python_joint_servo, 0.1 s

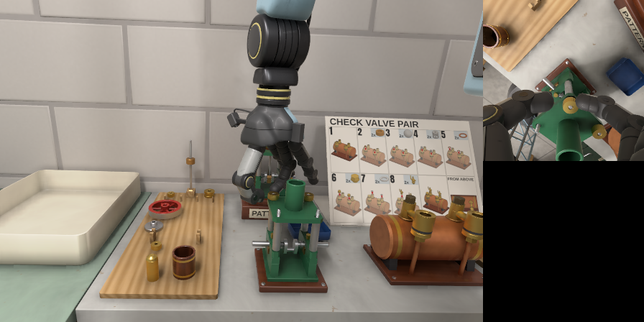R joints -50 48 -4 116 10 16 63, 449 423 147, 1 0 -100, 91 -42 0, 28, tips 0 -25 158, 30 124 157, 0 26 161, -30 125 156. Torso joints 773. Base. Camera -63 310 376, 91 29 -29, 32 -95 4
arm.servo_j([-0.879, 0.839, -0.063, 2.018, 0.168, 0.281, 1.106])
arm.gripper.move(0.028)
arm.move_thumb(0.000, -0.025, 0.158)
arm.move_index(0.030, 0.124, 0.157)
arm.move_middle(0.000, 0.026, 0.161)
arm.move_ring(-0.030, 0.125, 0.156)
torso.move(0.773)
base.move(0.000, 0.000, 0.000)

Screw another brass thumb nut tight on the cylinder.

arm.servo_j([-0.860, 0.832, -0.058, 2.052, 0.167, 0.260, 1.091])
arm.gripper.move(0.023)
arm.move_thumb(0.000, -0.024, 0.157)
arm.move_middle(0.000, 0.022, 0.160)
arm.move_ring(-0.030, 0.124, 0.157)
